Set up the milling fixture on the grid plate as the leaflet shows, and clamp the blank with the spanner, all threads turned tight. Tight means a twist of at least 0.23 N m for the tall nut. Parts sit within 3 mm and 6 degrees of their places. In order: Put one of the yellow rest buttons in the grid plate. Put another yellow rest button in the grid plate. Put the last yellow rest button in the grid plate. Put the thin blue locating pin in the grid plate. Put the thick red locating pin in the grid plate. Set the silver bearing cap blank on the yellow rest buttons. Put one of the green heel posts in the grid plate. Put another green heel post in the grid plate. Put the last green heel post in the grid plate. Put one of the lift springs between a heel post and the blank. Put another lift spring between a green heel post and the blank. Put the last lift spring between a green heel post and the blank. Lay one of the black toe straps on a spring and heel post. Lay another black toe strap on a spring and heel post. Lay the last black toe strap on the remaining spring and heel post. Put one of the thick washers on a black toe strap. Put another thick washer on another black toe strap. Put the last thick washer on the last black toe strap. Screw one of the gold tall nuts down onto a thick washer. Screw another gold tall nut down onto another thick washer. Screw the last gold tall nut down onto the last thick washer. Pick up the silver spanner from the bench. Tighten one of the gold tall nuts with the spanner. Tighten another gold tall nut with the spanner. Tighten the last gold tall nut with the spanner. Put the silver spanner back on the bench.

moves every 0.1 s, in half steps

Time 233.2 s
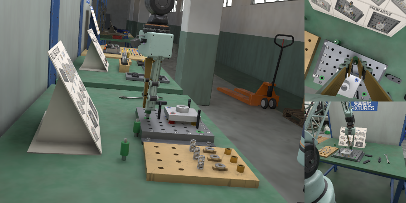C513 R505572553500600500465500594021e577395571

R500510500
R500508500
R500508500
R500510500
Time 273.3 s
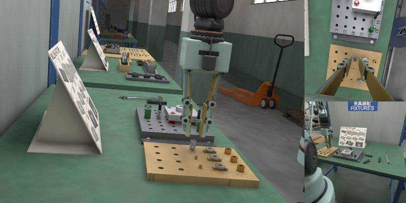C513 R538572490500600501600500510031e597394530

hold
hold
hold
R500514500
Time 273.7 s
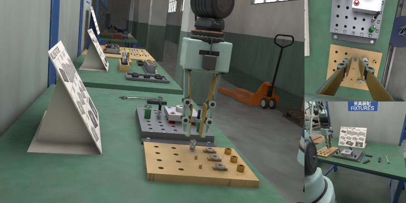C513 R538572490500600500600500510031e597393531

R498528500
R498534500
R498528500
R500522500
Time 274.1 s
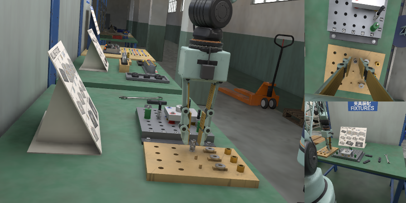C513 R538578490500600500600500510031e594397529

R500518500
R500508500
R500502500
hold
R500500500500500500483
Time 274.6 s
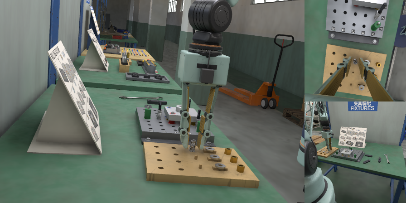C513 R538580490500600500600500510031e593399528

hold
hold
hold
R500500500500500500496
hold
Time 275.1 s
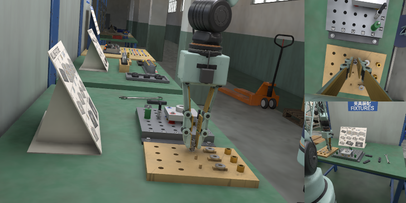C513 R538580490500600500600500510016e593399528

hold
hold
R500476500
R500450502
R503424516
